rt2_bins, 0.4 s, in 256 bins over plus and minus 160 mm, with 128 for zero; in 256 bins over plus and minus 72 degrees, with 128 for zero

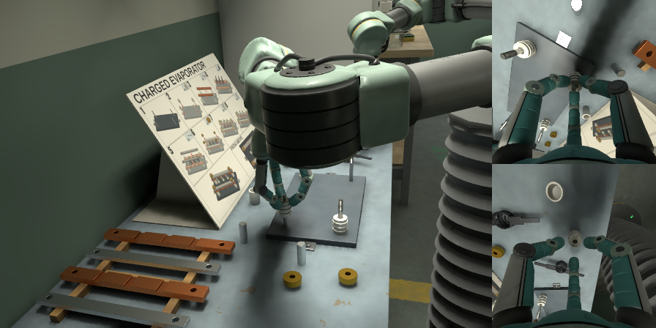R 449 -159 910, 0 -1 -100, -97 26 0, 35, tips 0 -26 146, 22 13 146, -22 13 147. L 433 289 920, -6 -4 -100, 26 96 -5, 17, tips 0 18 145, 14 -7 145, -14 -7 145. Base. Camera 77 886 1289, 54 -74 -39, -82 -56 -8

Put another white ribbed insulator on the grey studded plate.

0 128 128 128 128 128 128 191 128 128 128 128 128 128 128 128 128 128 128 114 128 128 128 252 128 128 128 128 128 128 128 128 128 128 128 128
